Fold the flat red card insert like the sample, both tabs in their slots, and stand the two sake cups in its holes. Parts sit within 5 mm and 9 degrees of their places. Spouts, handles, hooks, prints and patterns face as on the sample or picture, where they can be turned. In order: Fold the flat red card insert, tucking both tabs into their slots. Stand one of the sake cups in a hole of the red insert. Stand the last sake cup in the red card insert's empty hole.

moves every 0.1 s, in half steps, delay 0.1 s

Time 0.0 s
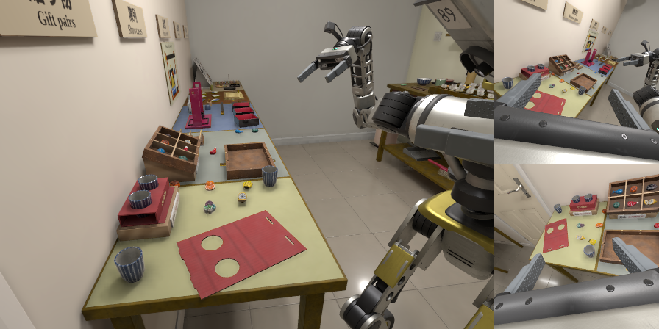C526 R548531450427549454452511587110e611571490 L555523320443507582582493557110e625577256

hold
B505500495
B518500483
B531499471
R496502499 B535499468
B526499476
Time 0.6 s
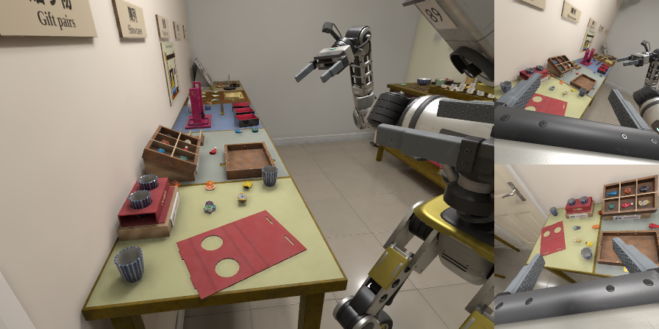C526 R545531451424549458458511590110e610571488 L543523320448507585585493552110e613577253

hold
R504498501
hold
hold
hold
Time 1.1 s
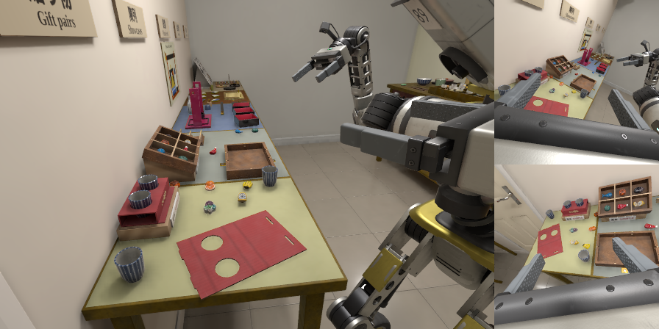C526 R543531452423549460460511591110e609571486 L538523321451507587587493549110e602577252

hold
R485514475504486499500 L496516509493500498480
R470530448508472498500 L493534519486500495460
R457540431510466497500 L490546525483502492500
R453542424508466500500 L491552527485502491473
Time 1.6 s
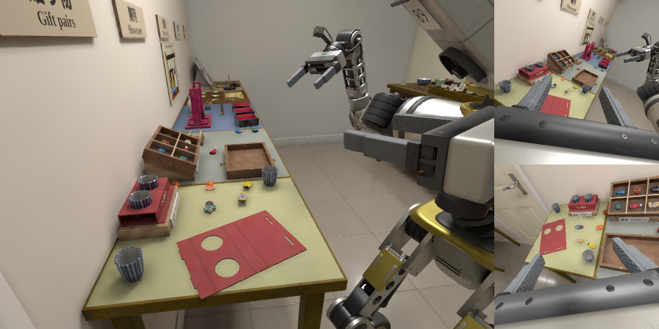C526 R539535445429552452448508585110e607571486 L537528324451514586587494550070e602577252

R450542420508466500500 L489554530486500493500
R449542418510466499500 L487554530484500494500
R447544419510468499500e445472512 L487552530484500494500
R447544419508468498500e435470511 L487552530484500494500
R450542420508466498500 L489552530483502492500
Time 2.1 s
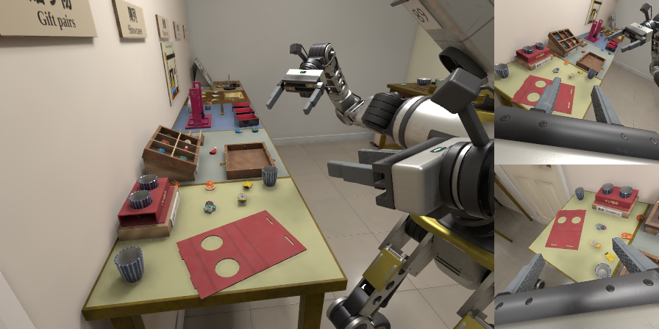C526 R524547422448558437424502565110e595566489 L534543332453529583587496550050e600577253

R450544420510466499500 L489552530485502491500
R448544421508468500500 L487552530486500493500
R448544423508468500500 L489554530484500494500
R448544423510466499500 L489554530484500494500
R448544423510466497500 L489552528484500494500
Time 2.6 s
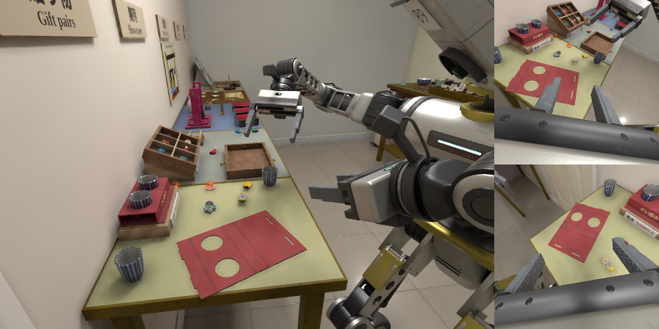C526 R511559401471564429407499538110e573554490 L531558341456545578587498550050e594577256

R448544423508468498500 L489552528486502493500
R449544425508468500500 L489554528485502491500
R447546425508468500500 L490554525483500492500
R447548425508468500500e409476429 L490554525484500494500
R449548425508466500500 L490554525484500494500
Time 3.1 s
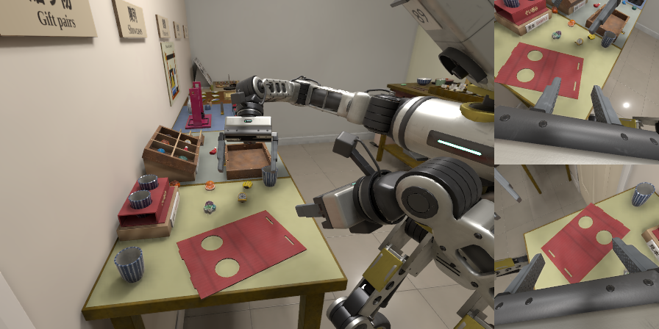C526 R497572380495570429400499507110e546545477 L527572348460558571587499549050e588578261

R449548427508466500500 L490554523484500494500
R452554428510468497500 L491554521486502493500
R452554430510468499500 L491556521486502493500
R453558434508468500500 L493558519484500494500
R455560440508468500500 L494556518484500494500
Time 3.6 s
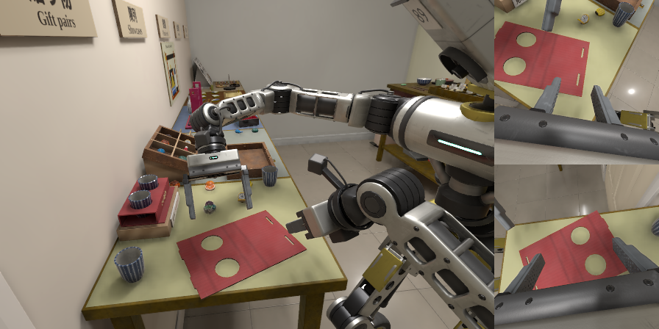C526 R483586360518576438403502474110e523544451 L525588355465570562588501548050e583579267

R466554451508468500500 L497546511483500492500
R479544466508470500500 L498534507486500493500
R490524484506482498500 L499518504491500496500
hold
R498500501501500502500
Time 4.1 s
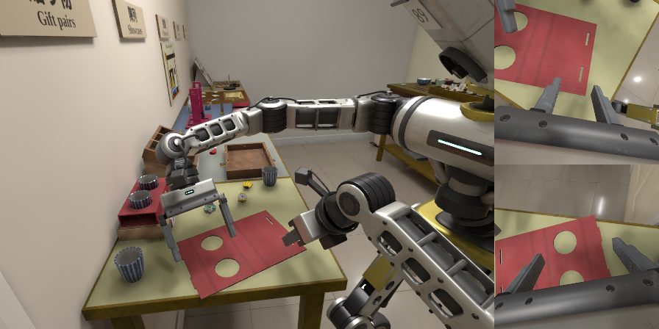C526 R477597350533580449412506452110e515550424 L524597357469579553588502548050e578579272

hold
R500504500 L498504501
R506526498 L495530512
R514548496 L492556523
R512546499 L494556518
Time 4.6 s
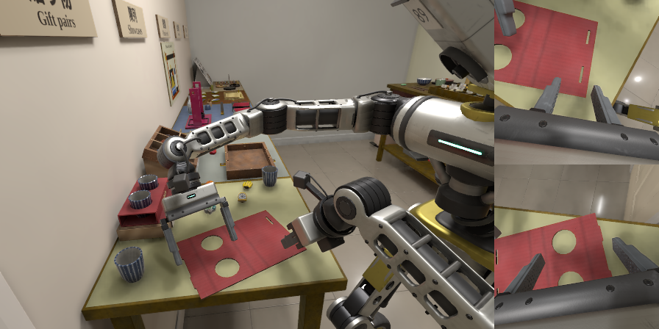C526 R478601350532580449412505452110e515551424 L523602359469579553588502548050e578580272

R504530501 L499542504
R502514499 L501526498
R500508500 L501526498
hold
hold
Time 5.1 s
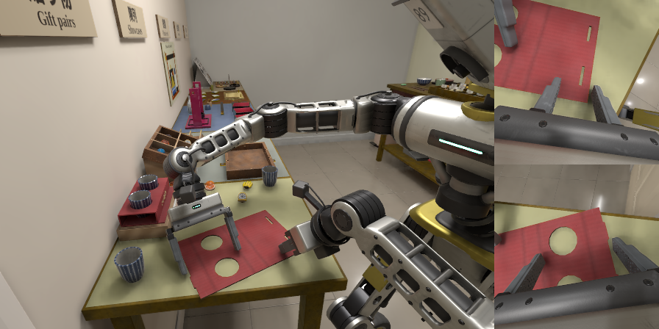C526 R479606350531580448412504453110e516554425 L523606361467578554588504548050e580584274

R505504505
R509500510
R508492508
R501486504
R497494497
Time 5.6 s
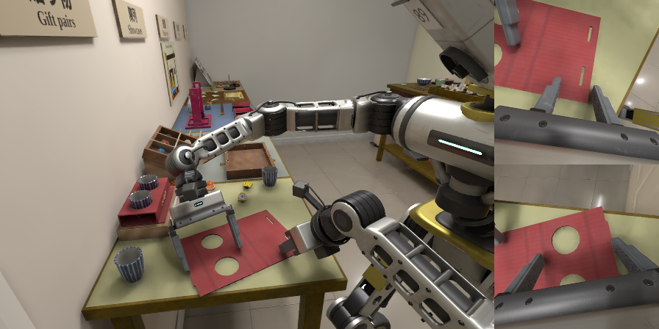C526 R480605351531580449412504453110e516553428 L523606361467577554588504547049e580584274

R492506494
R498510499
R505504505
R508484506
R508460506499500502485e502474522
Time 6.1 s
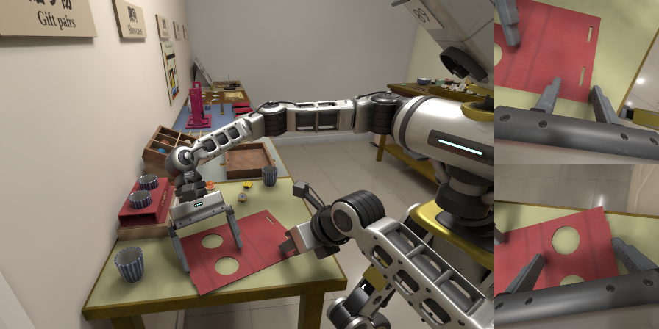C526 R480605351531580449412504453110e516553427 L523606361467577554588504547049e580584274

R514432507e505462528
R525416510498498501476e506454531
R534418512498496501500e510462537
R544432519500496500473e514470544
R550444524499498502500
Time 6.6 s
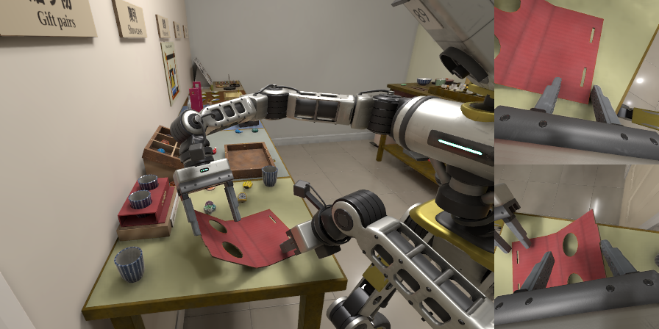C526 R484585354527580446412499453061e518544435 L523606361467578554588504547049e580584274

R558462530497498505480
R558480530494498510500
R555504529491498513489
R544520526489498520500
R532528520484500527495
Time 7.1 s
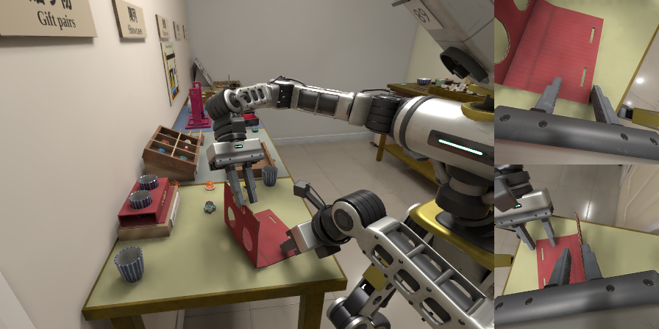C526 R500579362519579442413487453020e525541453 L523606361467577554588504547049e580584274

R520522511485500529500
R507512504486498526485
R498504499489498520500
R493500496493498512500
R493498496496498507500
